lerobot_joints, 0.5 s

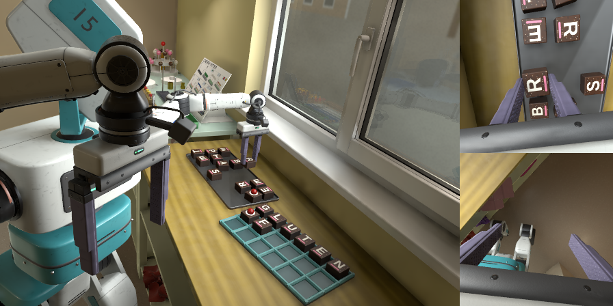R joints 155 28 -125 83 -37 102 -137, 401 -182 369, 0 0 -100, 0 -100 0, 128. L joints 86 111 -80 75 -90 97 -65, 189 728 86, 0 0 -100, -48 -87 0, 45. Torso joints 275. Base. Camera 717 -503 726, -41 81 -42, 87 49 10
{"right_j1.pos": 155.3, "right_j2.pos": 27.6, "right_j3.pos": -125.1, "right_j4.pos": 82.8, "right_j5.pos": -36.6, "right_j6.pos": 101.7, "right_j7.pos": -137.5, "right_grip.pos": 100, "left_j1.pos": 86.1, "left_j2.pos": 110.9, "left_j3.pos": -79.7, "left_j4.pos": 75.0, "left_j5.pos": -90.3, "left_j6.pos": 96.7, "left_j7.pos": -64.8, "left_grip.pos": 36, "t1.pos": 275.4, "forward.pos": 0.0, "left.pos": 0.0, "turn_left.pos": 0.0}

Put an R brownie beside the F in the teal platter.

{"right_j1.pos": 155.3, "right_j2.pos": 27.6, "right_j3.pos": -125.1, "right_j4.pos": 82.9, "right_j5.pos": -36.6, "right_j6.pos": 101.6, "right_j7.pos": -137.4, "right_grip.pos": 100, "left_j1.pos": 87.3, "left_j2.pos": 106.8, "left_j3.pos": -79.4, "left_j4.pos": 92.4, "left_j5.pos": -88.8, "left_j6.pos": 97.6, "left_j7.pos": -42.1, "left_grip.pos": 35, "t1.pos": 275.6, "forward.pos": -0.1, "left.pos": -0.1, "turn_left.pos": 0.0}
